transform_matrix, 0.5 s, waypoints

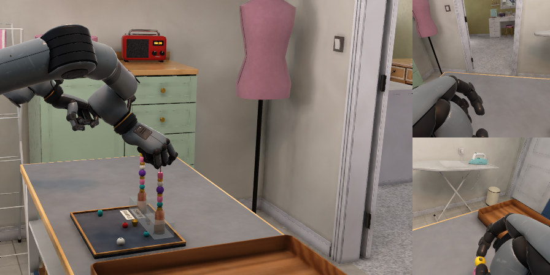R 625 -94 199, 36 27 -89, 58 -82 -2, 2, tips 17 32 107, 25 56 109, 6 44 66, -13 41 59. L 530 294 213, 26 -42 -87, -86 -51 -1, 10, tips 17 -28 107, 26 -64 109, 6 -44 75, -13 -40 66. Base. Camera 78 -1494 640, 42 88 -23, 90 -43 4
right matrix: 0.735 0.576 0.357 0.625 0.507 -0.817 0.274 -0.094 0.450 -0.020 -0.893 0.199; gripper: 0.002; thumb: 0.017 0.032 0.107; index: 0.025 0.056 0.109; middle: 0.006 0.044 0.066; ring: -0.013 0.041 0.059
left matrix: 0.438 -0.860 0.263 0.530 -0.748 -0.511 -0.424 0.294 0.499 -0.011 -0.866 0.213; gripper: 0.010; thumb: 0.017 -0.028 0.107; index: 0.026 -0.064 0.109; middle: 0.006 -0.044 0.075; ring: -0.013 -0.040 0.066
base: 0.000 0.000 0.000

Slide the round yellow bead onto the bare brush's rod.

right matrix: 0.735 0.576 0.357 0.626 0.507 -0.817 0.274 -0.094 0.450 -0.020 -0.893 0.194; gripper: 0.000; thumb: 0.018 0.036 0.106; index: 0.025 0.053 0.108; middle: 0.006 0.044 0.067; ring: -0.013 0.041 0.060
left matrix: 0.439 -0.859 0.263 0.530 -0.747 -0.512 -0.424 0.294 0.499 -0.010 -0.867 0.213; index: 0.025 -0.064 0.109; middle: 0.006 -0.044 0.074
